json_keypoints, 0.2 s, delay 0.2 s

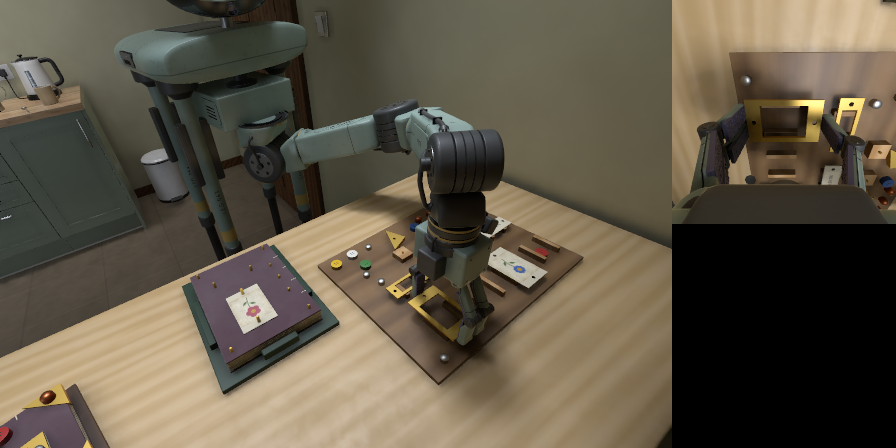R 817 -60 902, 0 0 -100, -100 9 0, 90. Base. Camera 1003 -375 1324, -66 48 -58, 64 76 -10
{"arm": {"points": [817.1, -59.8, 1022.0, 871.6, -64.7, 902.0, 762.5, -54.6, 902.1]}, "base": [0.0, 0.0, 0.000]}

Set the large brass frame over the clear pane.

{"arm": {"points": [749.2, -126.8, 1050.2, 801.7, -131.8, 929.9, 695.6, -121.2, 930.5]}, "base": [-0.1, 0.1, 0.000]}
